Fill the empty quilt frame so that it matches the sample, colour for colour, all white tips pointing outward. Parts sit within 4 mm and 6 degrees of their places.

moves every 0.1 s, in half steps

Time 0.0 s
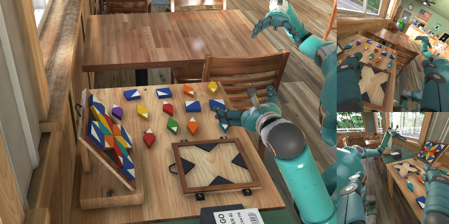C533 R593625572474522406404497526126t500425646i512574647m488574647e653665655 L546624456485521597591465522126t500575645i512426647m488426647e595675398

Rt500501500i500499500m500499500
R490508492495500497500t500509500i500491500m500491500
R476522478490502490500t500512500i500488500m500488500
R456538459482504479500t500511500i500489500m500489500
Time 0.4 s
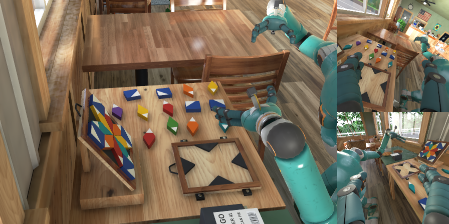C533 R589628569474518405404504527112t500435646i512564647m488564647e653666655 L546624456485521597591465522126t500575645i512426647m488426647e595675398

R435554445472504469500t500508499i500490499m500490499
R422562441470504461500t500507500i500489500m500489500
R417562448475502456500t500506500i500489500m500489500
R417560457483502450500t500506500i500488500m500488500e437456502
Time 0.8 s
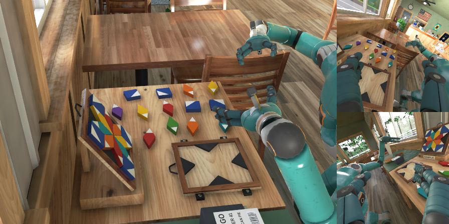C533 R572642557476507403411538525092t500443646i512552647m488552647e645663655 L546624456485521597591465522126t500575645i512426647m488426647e595675398

R417556469490504447500t500507500i500489500m500489500e430448497
R423552482500504447500t500507500i500496500m500496500e434446494
R434544496513504451500t500508500i500495500m500495500e446438494
R446538504522506453500t500509500
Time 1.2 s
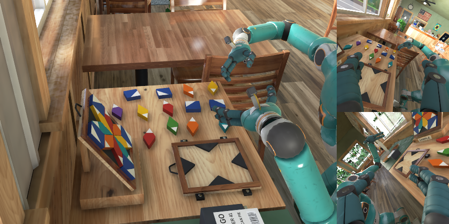C533 R557653554478520404432567529075t500451646i512544647m488544647e631651654 L546624456485521597591465522126t500575645i512426647m488426647e595674398

R454536513528508456500t500499500i500498500m500498500
R461536520537508458500t500502500i500495500m500495500
R468538522547510459500t500502500i500499500m500499500
R474542523555512459500t500505500
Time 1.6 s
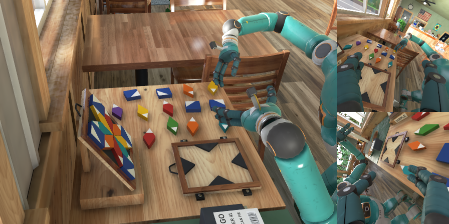C533 R549662558484553417458572555069t500454646i512540647m488540647e621641650 L546624456485521597591465522126t500575645i512426647m488426647e595674398

R479548526566516459500t500500499
R483554528577518463500t500503500i500497500m500497500
R490556524582520468500t500502500i500501500m500501500
R495556519581520477500t500502500
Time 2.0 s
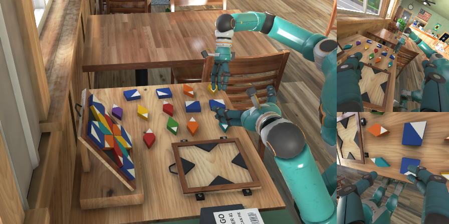C533 R546675565495592461484538591066t500457646i512540647m488540647e603638641 L546624456485521597591465522126t500575645i512426647m488426647e595674398

R499552514572518484500
R502546510559514489500
R503532504537508493500
R502516502520504496500
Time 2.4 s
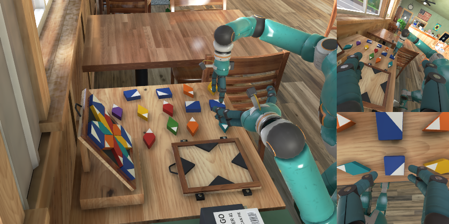C533 R547683568500600498494502600067t500457645i512541647m488541647e589638630 L546625456485521597591465522126t500575645i512426647m488426647e595674398

R502506502508502499500
hold
hold
R500500498
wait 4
R500502500
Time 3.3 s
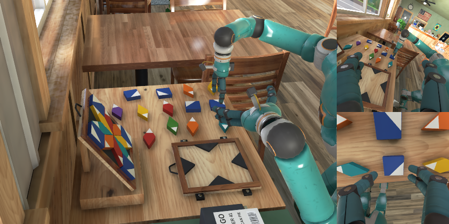C533 R547684568500600499495501600067t500457645i512541647m488541647e588638629 L546624456485521597591465522126t500575645i512426647m488426647e595674398

R496516503502502500500
R494530503
R496534503500502500500
R498532500
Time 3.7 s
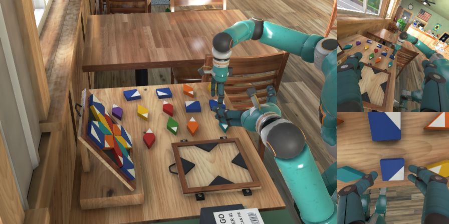C533 R546689568500600500496500600067t500457645i512541647m488541647e588640629 L546625456485521597591465522126t500575645i512426647m488426647e595674398

R500524500
R500518500t500504500i500496500m500496500
Rt500505500i500495500m500495500
Rt500505500
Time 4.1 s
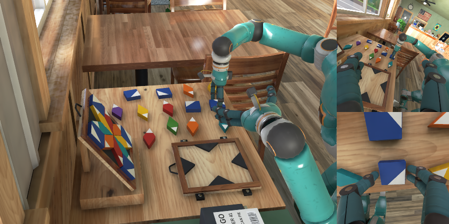C533 R546693569500600500496500600060t500461646i512538647m488538647e588642629 L546624456485521597591465522126t500575645i512426647m488426647e595674398

R500500500t500505500i500495500m500495500
Rt500505500i500495500m500495500
Rt500505500i500495500m500495500
Rt500501500i500499500m500499500
Rt500504499i500497499m500497499
Rt500507499i500495499m500495499
Rt500510498i500493499m500493499
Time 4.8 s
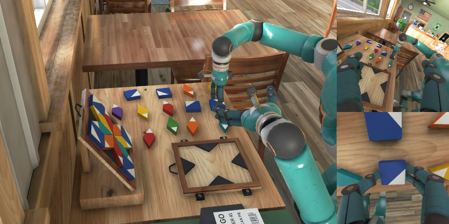C533 R546693569500600500496500600053t500464645i512535647m488535647e588642629 L546624456485521597591465522126t500575645i512426647m488426647e595674398

R500496500
R500482500t500510498i500492499m500492499
R499466496
R500462478
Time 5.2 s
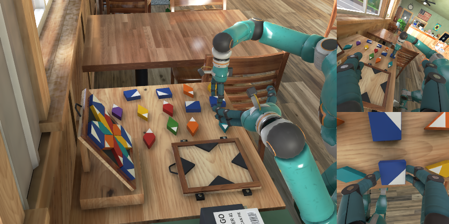C533 R546689568500600500496500600052t500465645i512534647m488534647e588641629 L546624456485521597591465522126t500575645i512426647m488426647e595674398

R502466455502498500500
R504474424502496500500
R503482398500496500500
R505492385500494500500
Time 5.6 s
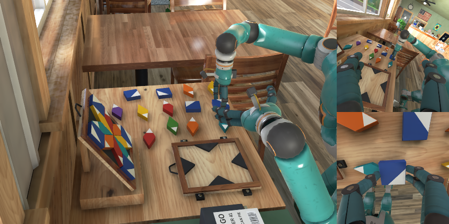C533 R546683553500600501494499600052t500465645i512534647m488534647e579639617 L546624456485521597591465522126t500575645i512426647m488426647e595674398

R506498379500494500500
R504502379500494500500e458494404
R504506381498494500500
R505510383498494500500
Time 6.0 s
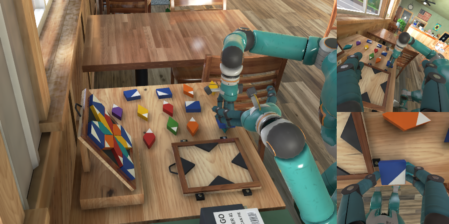C533 R548684523500600501489499599052t500465645i512534647m488534647e569639595 L546624456485521597591465522126t500575645i512426647m488426647e595674398

R505512385
R504510400500496500500
R503510418
R502508447498498500500
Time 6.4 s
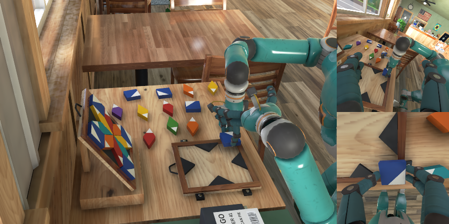C533 R549687502501600501486499599052t500465645i512534647m488534647e567639574 L546624456485521597591465522126t500575645i512426647m488426647e595674398

R502504469
R500502488
R500500498
hold
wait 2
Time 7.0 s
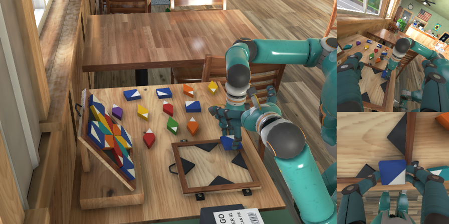C533 R549687500500600500486500599052t500465645i512534647m488534647e567639571 L546624456485521597591465522126t500575645i512426647m488426647e595674398

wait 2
R498502498
R496504499
R493506497500502502500
R491508498
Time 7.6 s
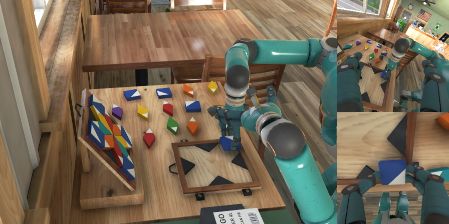C533 R548688499500600500486500599052t500465645i512534647m488534647e567640570 L546624456485521597591465522126t500575645i512426647m488426647e595674398

R494506499500502500500
R498506500
R500508500
R502510500
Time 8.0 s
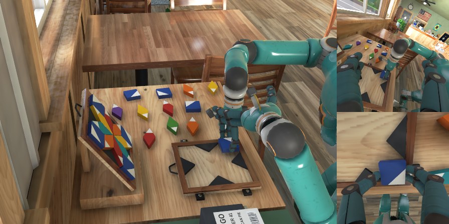C533 R547689499500600500487500599052t500465645i512534647m488534647e567641570 L546624456485521597591465522126t500575645i512426647m488426647e595674398

R502510502
R503508504
R503504504
hold
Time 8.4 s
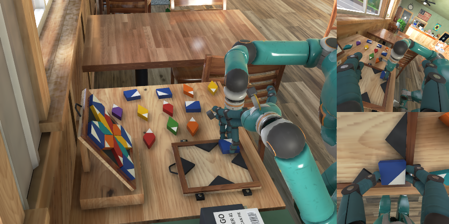C533 R547691500500600500487500599052t500465645i512534647m488534647e567641571 L546624456485521597591465522126t500575645i512426647m488426647e595674398

hold
R500500500
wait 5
Rt500508499i500494499m500494499
R500498500t500503500i500498500m500498500
R500496500t500499500i500501500m500501500
R500492500t500498500i500502500m500502500
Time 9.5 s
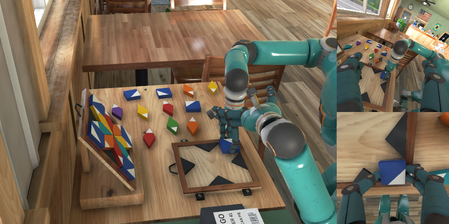C533 R548690500500600500487500599053t500464646i512535647m488535647e567641571 L546624456485521597591465522126t500575645i512426647m488426647e595674398

R500478500t500497500i500503500m500503500
R500462500t500496500i500504500m500504500
R500454500t500495500i500505500m500505500
R500458500
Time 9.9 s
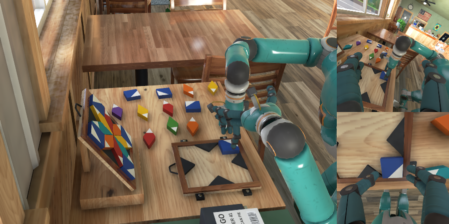C533 R548683500500600500487500599062t500460646i512539647m488539647e567637570 L546624456485521597591465522126t500575645i512426647m488426647e595674398

R500474500i500503500m500503500
hold
hold
hold
B502499504
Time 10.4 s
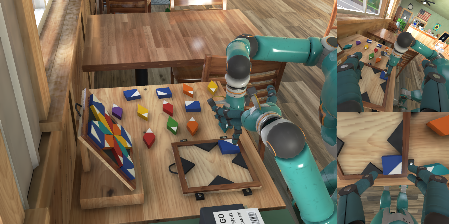C533 R548680500500600500487500599066t500458646i512541647m488541647e567636570 L546624456485521597591465522126t500575645i512426647m488426647e595674398

B506497516
B513494533
B520491548
B524489559
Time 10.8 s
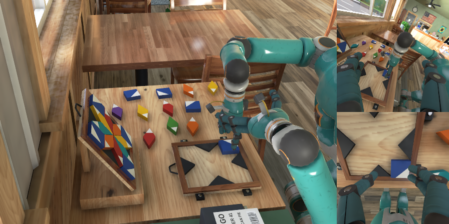C533 R545680493500600500480500598066t500458646i512541647m488541647e557636563 L547624450478521595589465528126t500575645i512426647m488426647e601674394

B526488565
B527488566
B525489561
R498500500 B521491551
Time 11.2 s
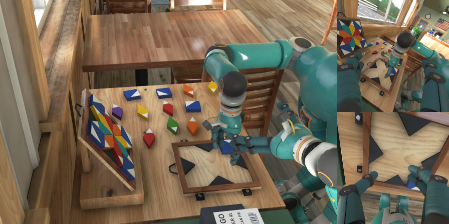C533 R540680472500600500460500591066t500458646i512541647m488541647e538636545 L550624430458521588581465547126t500575645i512426647m488426647e614674388

B515493538
B508496522
hold
hold
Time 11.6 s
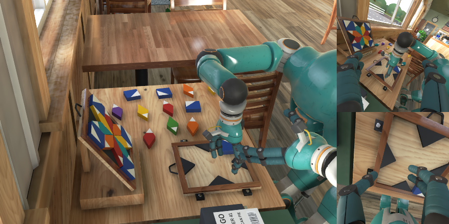C533 R539680464500600500453500588066t500458646i512541647m488541647e532636537 L553625423451521585577465553126t500575645i512426647m488426647e620674386

hold
hold
hold
R492500522e492490522
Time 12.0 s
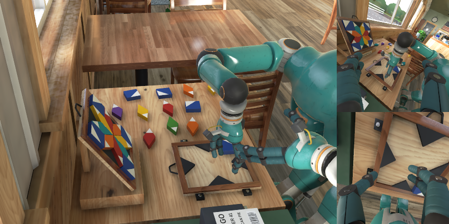C533 R539680465500600500453500588066t500458646i512541647m488541647e532636537 L553625423451521585577465553126t500575645i512426647m488426647e620674386

R483500548500502500500e483484550
R470500581500506500500e475488584
R463502607500508498500e474496609
R457502620500506500500
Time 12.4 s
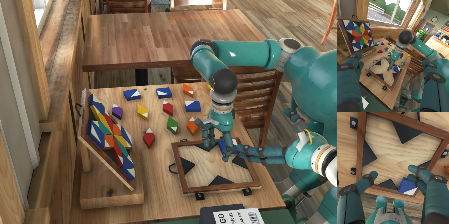C533 R533680481500600500456500590066t500458646i512541647m488541647e527633554 L553625423451521585577465553126t500575645i512426647m488426647e620674386

R454502625500506500500
R454504625502508500500
R454502625502508500500
R456502624500506500500
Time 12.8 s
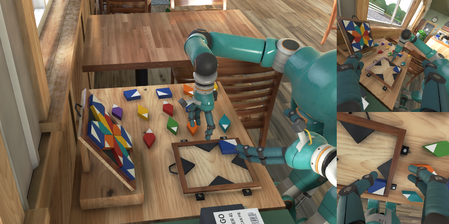C533 R523681509500600500461500592066t500458646i512541647m488541647e527634582 L553624423451521585577465553126t500575645i512426647m488426647e620674386

R456502624500506500500
R454502625502508500500
R454502623502508500500e547486599
R454502623502508500500
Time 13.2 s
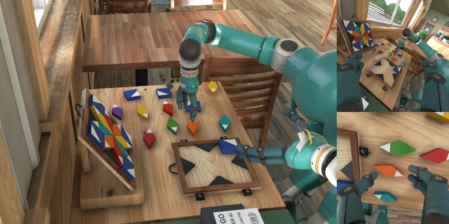C533 R513681536500600500466500594066t500458646i512541647m488541647e535633607 L553625423451521585577465553126t500575645i512426647m488426647e620675386

R456502622500508500500
R456504622500506500500
R454508625500506500500
R455510620500508500500
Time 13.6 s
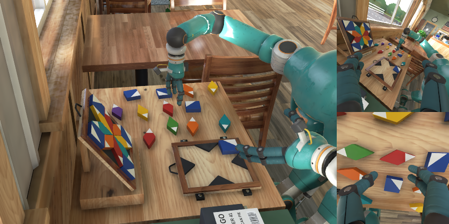C533 R503682564500600499471501596066t500458646i512541647m488541647e547631623 L553624423451521585577465553126t500575645i512426647m488426647e620674386

R457512616502508500500
R462512603502506500500
R469510585500504502500
R478506557500504502500
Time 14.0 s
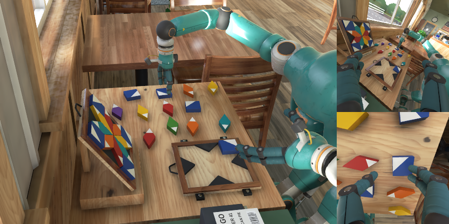C533 R495684587500600499476501597066t500458646i512541647m488541647e555630630 L553624423451521585577465553126t500575645i512426647m488426647e620674386

R489504530
R496502511
R498502502
hold
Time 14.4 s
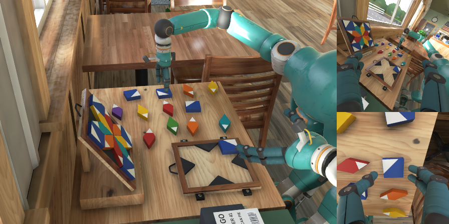C533 R493685591500600500477500597066t500458646i512541647m488541647e556629631 L553624423451521585577465553126t500575645i512426647m488426647e620674386

hold
hold
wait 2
R500512502500502500500
R501524504500506500500
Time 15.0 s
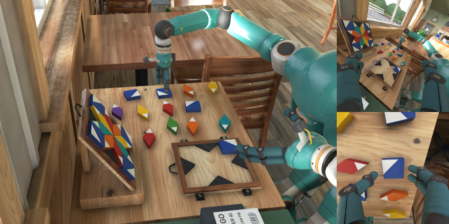C533 R493687591500600500478500598066t500458646i512541647m488541647e556630631 L553624423451521585577465553126t500575645i512426647m488426647e620674386

R500528502
R500526500
R500524500
R500518500t500504500i500496500m500496500
